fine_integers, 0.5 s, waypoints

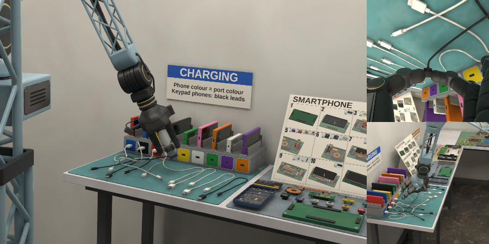R 638 -344 65, 14 -44 -89, 96 29 1, 8, tips 0 -17 159, 30 107 171, 0 15 160, -30 95 176. Camera -938 -542 495, 97 10 -20, 12 -99 5
63784,-34400,6485,16318,21818,-3868,798,0,-1671,15879,3034,10650,17084,0,1458,16036,-3034,9526,17609

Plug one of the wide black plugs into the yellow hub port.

65100,-34303,7072,12564,24848,-2658,0,0,448,14398,3034,10416,17263,0,-1738,13756,-3034,9556,17613
